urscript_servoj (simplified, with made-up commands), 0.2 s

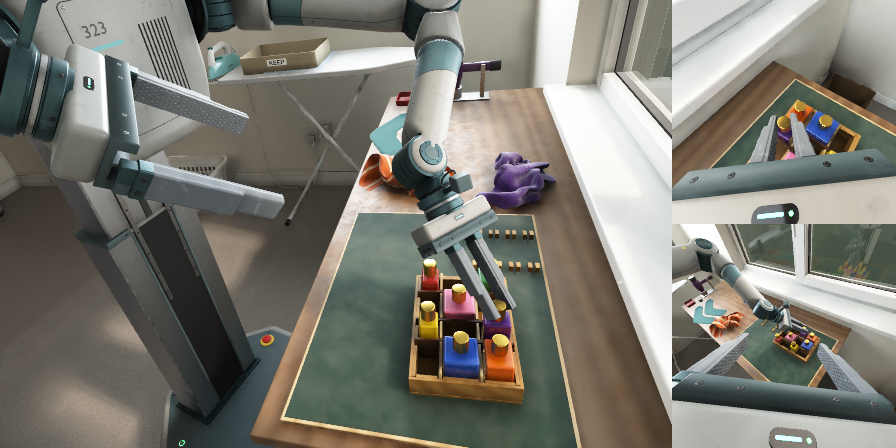R joints 46 57 -21 141 -90 73 28, 475 -162 459, 36 71 -60, 74 -61 -28, 128. L joints 81 28 -118 102 -159 44 86, 692 51 123, 60 -33 -73, -47 -88 1, 23. Torso joints 811. Camera 775 -442 636, -49 67 -56, 85 50 -15
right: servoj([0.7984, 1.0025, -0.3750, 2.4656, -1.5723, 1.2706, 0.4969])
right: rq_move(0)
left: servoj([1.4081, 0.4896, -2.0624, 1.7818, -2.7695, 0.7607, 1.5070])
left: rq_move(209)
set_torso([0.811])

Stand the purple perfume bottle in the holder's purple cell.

left: servoj([1.3972, 0.4871, -2.0636, 1.7727, -2.7856, 0.7593, 1.5143])
left: rq_move(254)
